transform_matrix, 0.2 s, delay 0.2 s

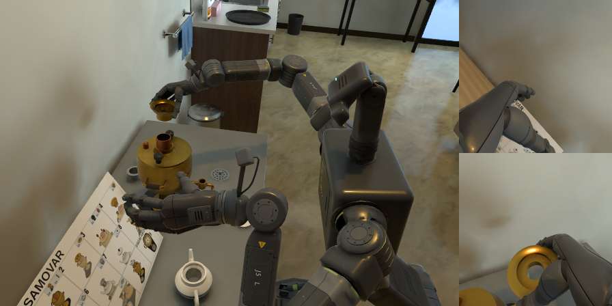R 648 -329 303, 39 56 -73, 82 -57 0, 90, tips 15 -13 122, 21 105 124, 4 80 126, -12 87 122, -27 88 110. L 491 242 465, 73 -64 -24, -66 -75 -1, 96, tips 15 12 123, 21 -106 124, 4 -106 125, -13 -107 122, -28 -104 102. Base. Camera 317 711 921, 6 -80 -60, -99 -12 6
right matrix: 0.412 0.824 0.388 0.648 0.605 -0.566 0.560 -0.329 0.681 0.004 -0.732 0.303; gripper: 0.090; thumb: 0.015 -0.013 0.122; index: 0.021 0.105 0.124; middle: 0.004 0.080 0.126; ring: -0.012 0.087 0.122; little: -0.027 0.088 0.110
left matrix: 0.175 -0.657 0.734 0.491 -0.161 -0.754 -0.637 0.242 0.971 -0.006 -0.238 0.465; gripper: 0.096; thumb: 0.015 0.012 0.123; index: 0.021 -0.106 0.124; middle: 0.004 -0.106 0.125; ring: -0.013 -0.107 0.122; little: -0.028 -0.104 0.102
base: 0.000 0.000 0.000

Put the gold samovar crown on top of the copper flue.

right matrix: 0.326 0.894 0.306 0.625 0.656 -0.447 0.608 -0.241 0.681 0.003 -0.733 0.351; gripper: 0.074; thumb: 0.014 -0.006 0.123; index: 0.020 0.094 0.127; middle: 0.005 0.072 0.124; little: -0.027 0.090 0.109
left matrix: 0.175 -0.657 0.734 0.491 -0.159 -0.754 -0.637 0.242 0.972 -0.005 -0.237 0.465
